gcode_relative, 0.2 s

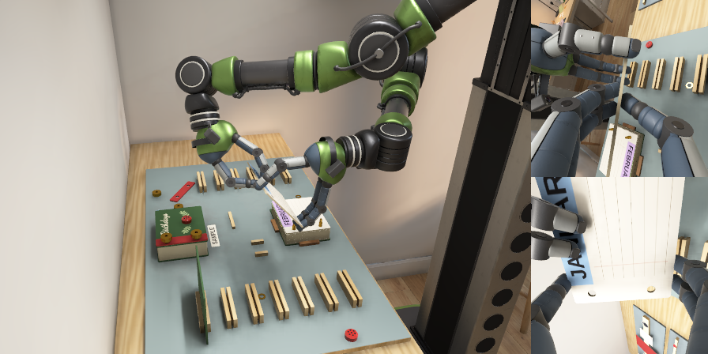R 525 167 1033, 76 7 -65, -65 4 -75, 104, tips 0 -60 146, 12 61 147, -12 61 147. L 557 113 1058, -66 52 -55, 70 15 -70, 0, tips 0 8 145, 12 -6 147, -12 -7 146. Base. Camera 726 867 1484, -21 -85 -48, -97 23 1

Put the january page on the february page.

T1 G91 G1 X0.0 Y0.0 Z0.0 A0.0 B0.0 C0.0 S89.1
T2 G91 G1 X0.3 Y-0.1 Z0.1
T2 M100 (thumb) 0.0 19.1 9.1
T2 M100 (index) 0.0 -14.8 7.3
T2 M100 (middle) 0.0 -11.8 5.8
